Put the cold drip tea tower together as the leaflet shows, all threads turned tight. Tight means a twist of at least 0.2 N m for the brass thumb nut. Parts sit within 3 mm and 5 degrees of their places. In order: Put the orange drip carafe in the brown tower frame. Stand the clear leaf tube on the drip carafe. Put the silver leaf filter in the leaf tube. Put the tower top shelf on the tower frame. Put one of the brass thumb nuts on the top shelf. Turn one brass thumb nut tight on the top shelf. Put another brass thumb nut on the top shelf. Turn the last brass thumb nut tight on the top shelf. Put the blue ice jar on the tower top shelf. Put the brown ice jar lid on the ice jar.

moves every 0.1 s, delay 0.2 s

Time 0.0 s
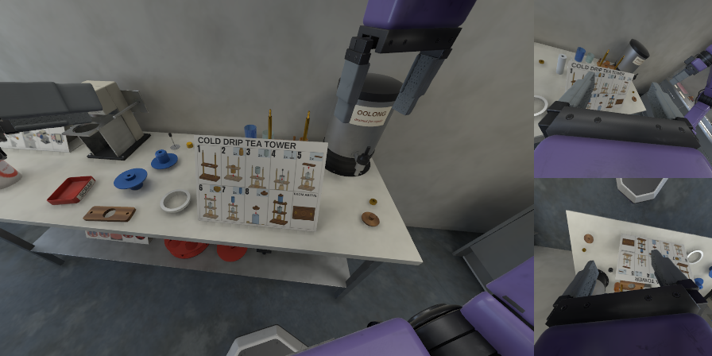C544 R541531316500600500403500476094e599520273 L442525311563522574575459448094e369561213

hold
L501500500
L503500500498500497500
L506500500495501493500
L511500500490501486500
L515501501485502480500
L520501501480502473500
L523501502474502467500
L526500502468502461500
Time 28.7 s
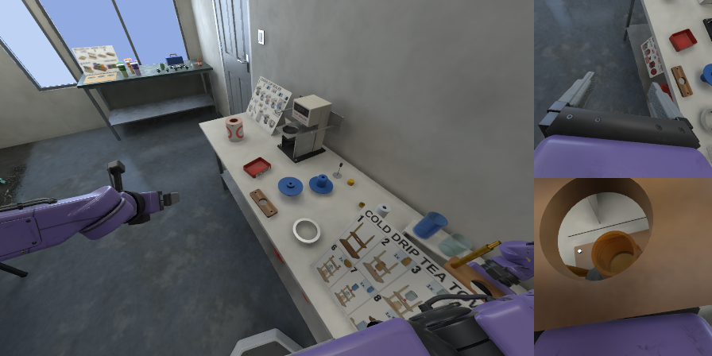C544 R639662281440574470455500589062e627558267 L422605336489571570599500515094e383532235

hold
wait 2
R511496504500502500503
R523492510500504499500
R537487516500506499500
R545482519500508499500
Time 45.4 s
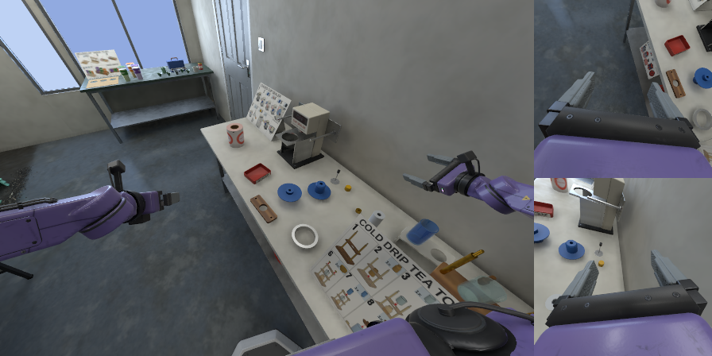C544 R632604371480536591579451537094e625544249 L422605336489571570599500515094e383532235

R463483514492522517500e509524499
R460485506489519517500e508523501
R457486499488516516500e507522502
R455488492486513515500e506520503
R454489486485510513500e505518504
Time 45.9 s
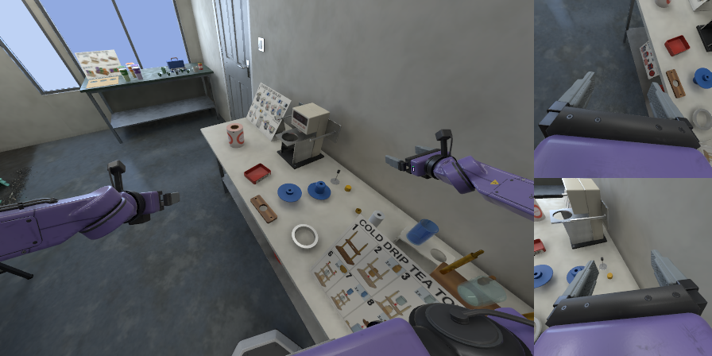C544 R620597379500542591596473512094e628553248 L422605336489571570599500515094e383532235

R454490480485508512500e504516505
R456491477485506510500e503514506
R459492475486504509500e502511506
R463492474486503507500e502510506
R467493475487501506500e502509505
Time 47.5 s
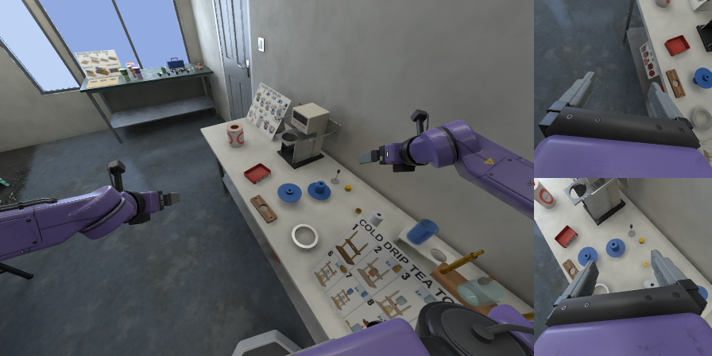C544 R588590362499572569600500502094e631564252 L422605336489571570599500515094e383532235

B500500534
R498499500 L498500499 B500500551
R497499501 B500500558
B500500554
L499500499 B500500539
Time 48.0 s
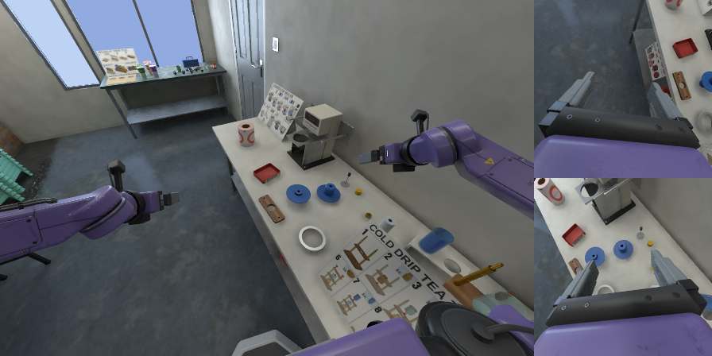C544 R588590362498572569600500502094e630564252 L421605336489571570599500515094e383532235

R501500499 B501500519
L502499500 B508500504
R503501499 L503500501 B522500499
B539500499
B550500499
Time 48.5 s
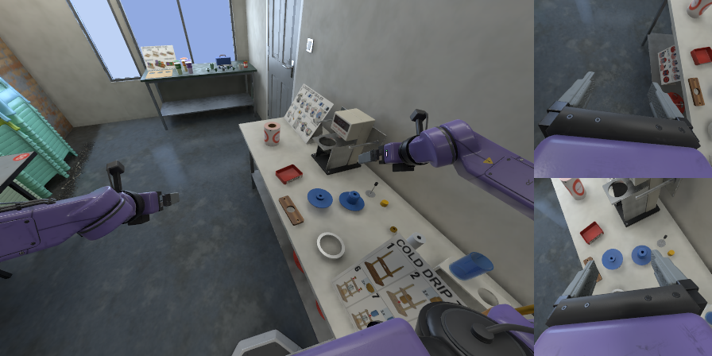C544 R588589362499572569600500502094e631564253 L421605336489570570599500515094e383533235

R497503507 B554500499
B550500500
B539500500
B521500500
B506500498
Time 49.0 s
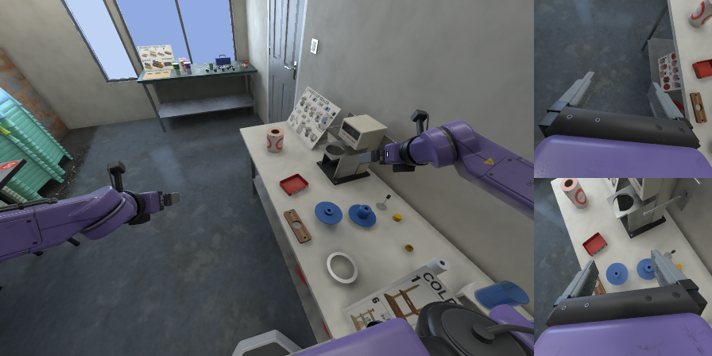C545 R589590361499573569600500502094e631563250 L422606335489571570599500515094e384532233

B500500493
B499500485
L500500501 B500500477
R501502503 B500500470
B500500463
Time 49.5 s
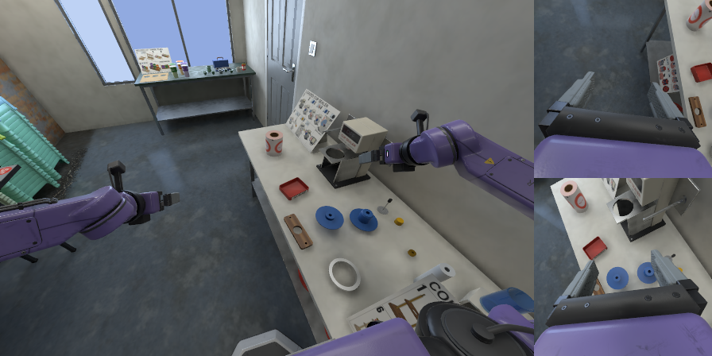C544 R588589362499572569600500502094e631564253 L422605336489570570599500515094e383532236

L501499500 B500500456
B500500449
B500500443
R501500500 L501500501 B500500437
B500500432
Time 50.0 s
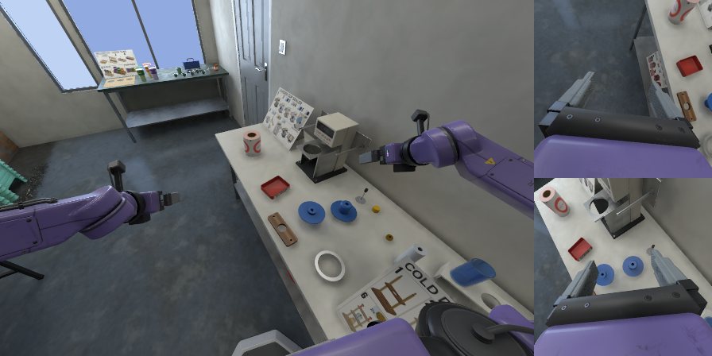C544 R589590362499572569600500502094e631564252 L422605336489571570599500515094e383532235

B500500428
B500500424
R501500499 L501500500 B500500419
B500500416
B500500414
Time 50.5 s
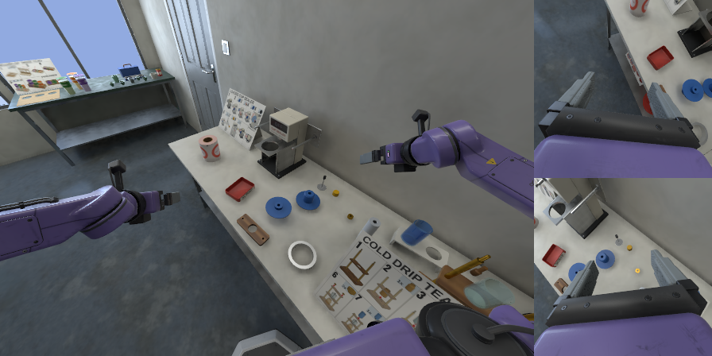C544 R589590362499572569600500502094e631564252 L422605336489571570599500515094e383532235

B500500412
B500500410
B500500409
B500500410
R500500499500501500500 B500500411
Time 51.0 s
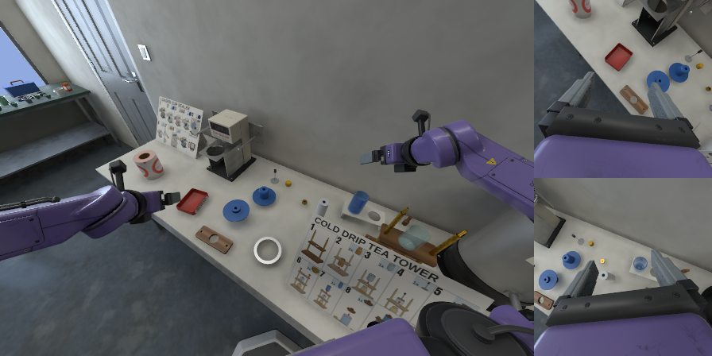C544 R589590362499572569600500502094e631563251 L422605336489571570599500515094e383532235

B500500412
B500500414
B500500416
B500500420
B500500424
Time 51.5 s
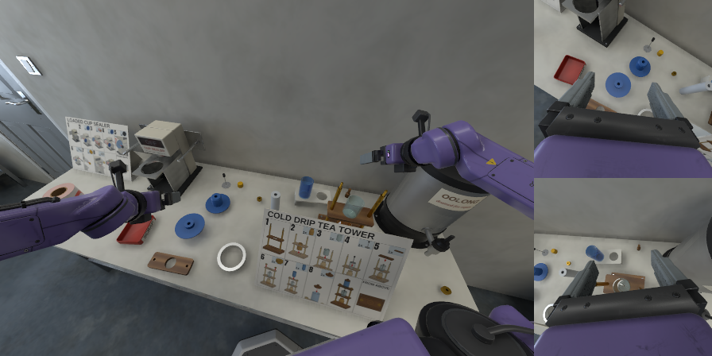C544 R589590361499572569600500501094e631563251 L422605336489571570599500515094e383532236

R499499500 B500500429
B500500433
L499500499 B500500439
B500500445
R499500500 B500500451
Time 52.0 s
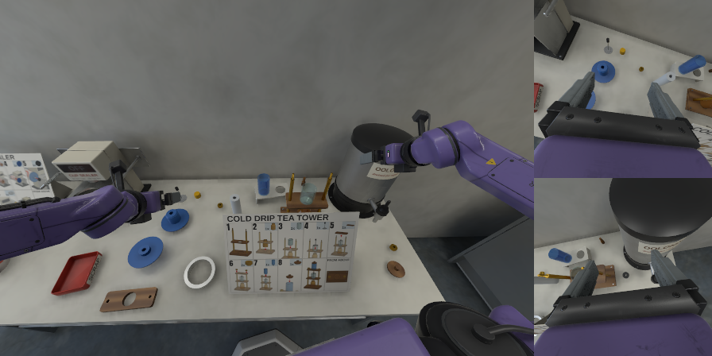C544 R589590361499572569600500501094e631563251 L422605336489571570599500515094e383532236

B500500458
B500500465
R499500501 L499500499 B500500472
B500500479
R499500501500499500500 B500500487
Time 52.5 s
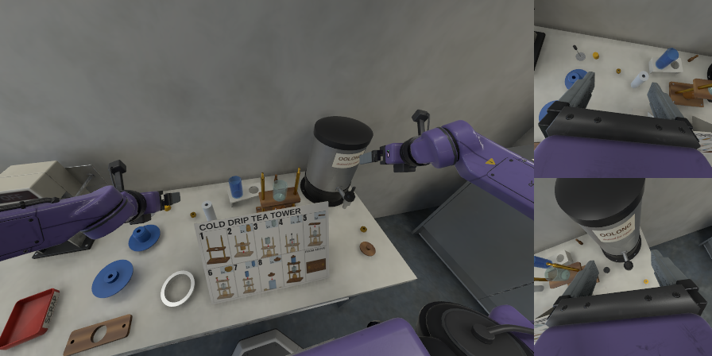C544 R589590362499572569600500501094e631564252 L422605336489571570599500515094e383532235

L498500499
R498500500
hold
hold
hold
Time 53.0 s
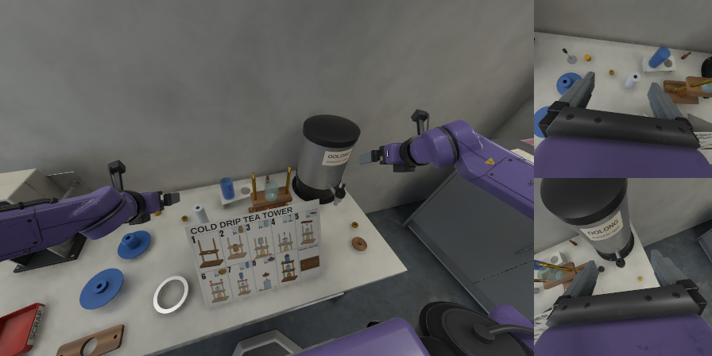C544 R589590362498572569600500502094e631564252 L422605336489571570599500515094e383532235

hold
L490507504500499500500
L478515510500497500500
L462527516500495500500
L451534521500494500500
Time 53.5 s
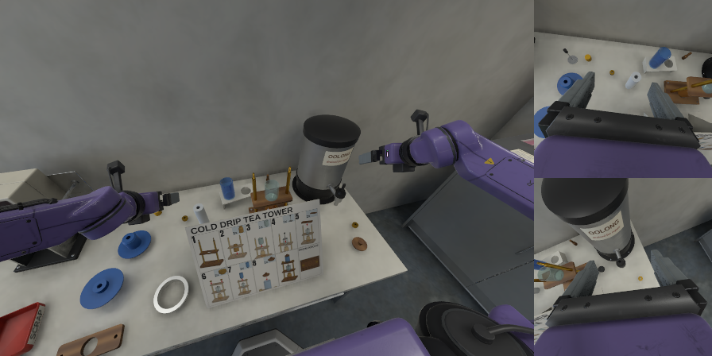C544 R588590362498572569600500502094e631564252 L420606336489571570599500515094e383533235

L444540524500493500500
L440542526500493500500
L439543526500493500500
L438543526500493500500
L437543525500492500500
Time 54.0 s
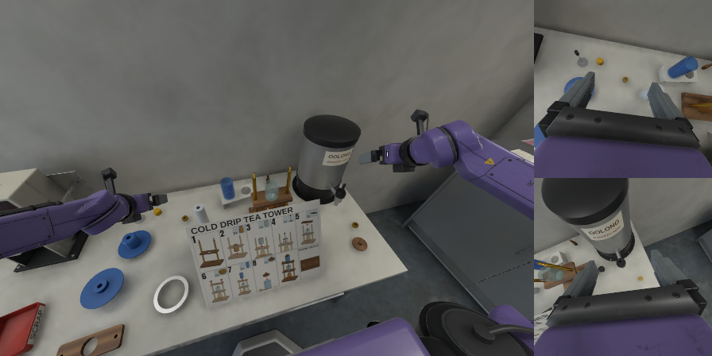C544 R588590362498572569600500502094e631564252 L402619345484571569597500523094e380540240

L437543526500492500500
L437543526501492501500
L438543526501492501500
L439543526501493500500
L441541525500493500500
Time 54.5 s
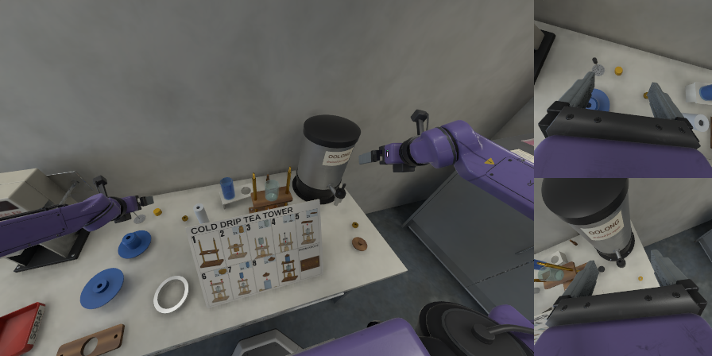C544 R588590362498572569600500502094e631564252 L379636355477571566595500533094e378550248

L449535522500494500500
L459528518501495500500
L473518512
hold
hold
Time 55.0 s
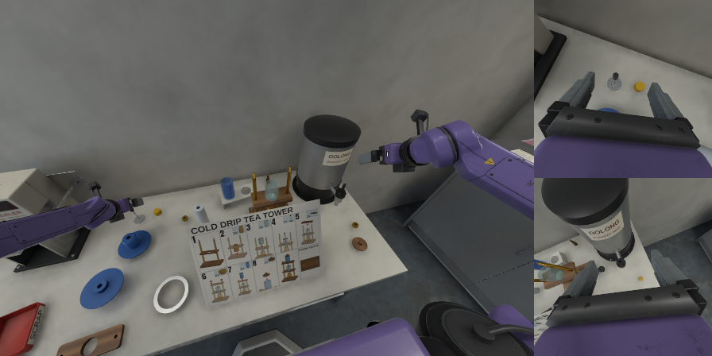C544 R588590362498572569600500502094e631564252 L359650364472571564591500540094e381561259

hold
hold
hold
L497507503500499501460
L493515506500499501460
L491525511499500501460
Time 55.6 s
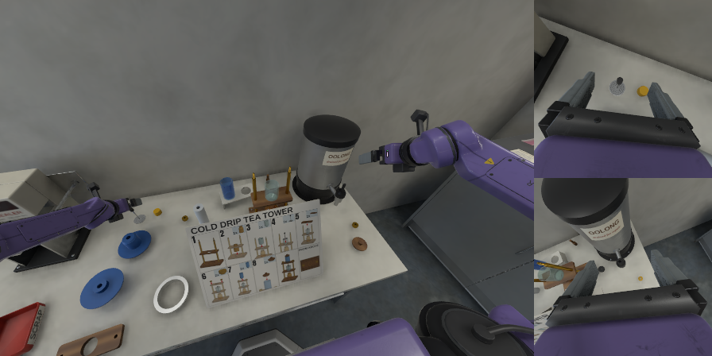C544 R588590362498572569600500502094e631564252 L356651365471571565591500541094e381564262

L490531515500500500472
L492531516
L493526514
L496516510
hold
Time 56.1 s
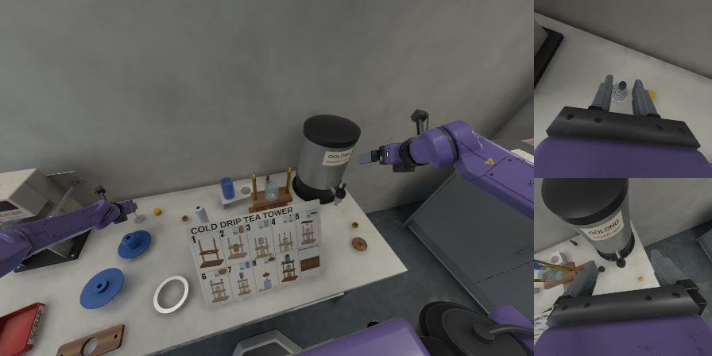C544 R588590362498572569600500502094e631564252 L353661369470571564591500542036e385571267

hold
L499501500500500500464
hold
L500500500
L500500500
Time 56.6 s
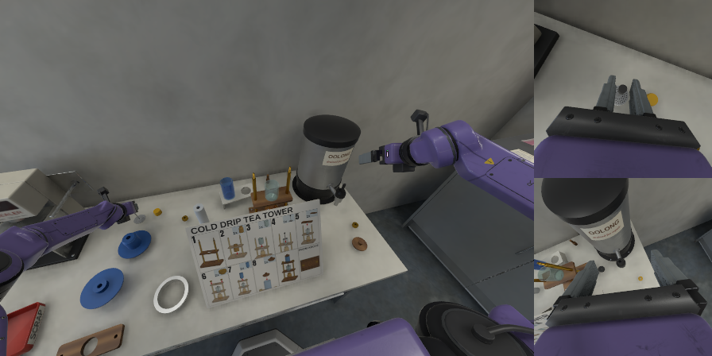C544 R588590362498572569600500502094e631564252 L353664371471571564591500542014e388576271

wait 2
L501488499
L504476499e497478496
L514461497500502500500
L526452495500504500500
L538445492500506500500
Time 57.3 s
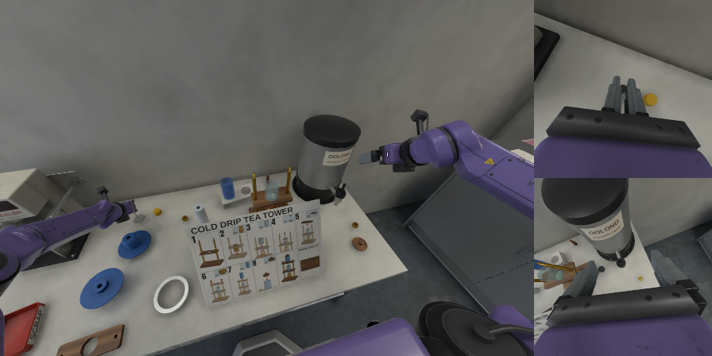C544 R588590362498572569600500502094e631564252 L353662371471571564591500542012e387574270

L546441491500507500500
L550439490500508500500
L552439489499508500500
L552438489499508500500
L553438489499508500500
